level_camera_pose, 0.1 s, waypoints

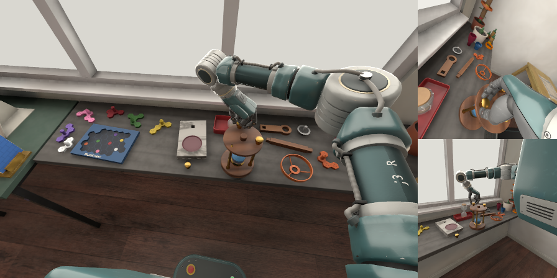R 110 465 422, 0 100 1, 94 1 -35, 21, tips 15 27 125, 24 62 126, 6 64 126, -10 43 56, -22 42 51. Base. Camera 663, 0 80 60, 100 0 0
R528616356500600501594501465021t500500500i500500500m500500500r500500500l500500500 B500500500

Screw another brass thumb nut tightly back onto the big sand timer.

R527616355500600501598500520031t500497500i499509500m500506500r500499503l500499502
